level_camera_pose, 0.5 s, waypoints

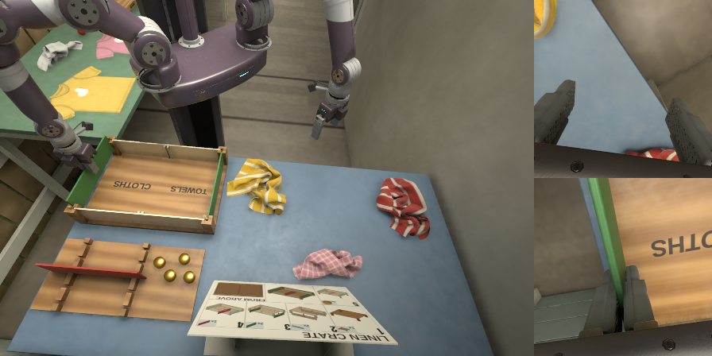R -573 748 507, 0 100 0, 100 0 -7, 10. L 247 621 634, 0 100 0, 75 0 66, 94. Base. Camera 1644, 5 83 55, 100 -6 0
R357687377500600500600500493010 L562655408500600500575500566094 B500500500

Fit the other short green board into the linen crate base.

R357690377500600500600500493000
